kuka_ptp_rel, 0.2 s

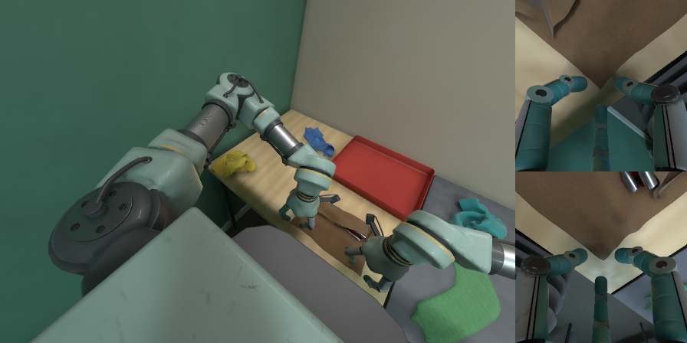R joints 89 31 -111 129 -131 89 -27, 352 -114 48, 0 0 -100, 19 -98 0, 40, tips 0 -28 146, 24 14 147, -24 14 146. L joints 90 30 -111 128 -130 87 -34, 359 107 48, 0 0 -100, -32 -95 0, 40, tips 0 28 147, 24 -14 147, -24 -14 147. Torso joints 360. Base. Camera 85 49 590, 49 41 -77, 64 -77 0

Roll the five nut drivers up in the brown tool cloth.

R: PTP_REL {A1 -0.98, A2 -0.19, A3 -0.58, A4 -0.73, A5 -0.97, A6 -0.56, A7 0.08}
R: GRIP(39.5)
L: PTP_REL {A1 -1.02, A2 -0.35, A3 -0.53, A4 -1.01, A5 -0.86, A6 -0.62, A7 -0.02}
